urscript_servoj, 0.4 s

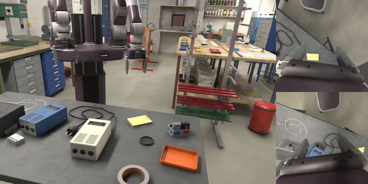R joints -6 -5 27 126 0 33 6, 307 -165 242, 0 0 -100, 0 100 0, 94. L joints 2 21 19 107 0 34 -2, 420 198 202, 0 0 -100, 0 100 0, 94. Torso joints 818. Base. Camera 1455 -154 505, -88 31 -37, 32 95 4
servoj([-0.1074, -0.0921, 0.4677, 2.1956, 0.0004, 0.5711, 0.1069]) # right
rq_move(0) # right
servoj([0.0331, 0.3585, 0.3348, 1.8601, -0.0009, 0.5886, -0.0324]) # left
rq_move(0) # left
set_torso([0.818])
set_base([0.000, 0.000, 0.0000])

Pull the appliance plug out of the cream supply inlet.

servoj([-0.1113, -0.0883, 0.4671, 2.1916, -0.0016, 0.5733, 0.1125]) # right
servoj([0.0360, 0.3626, 0.3341, 1.8560, 0.0014, 0.5908, -0.0372]) # left
set_base([0.062, 0.054, -0.0171])
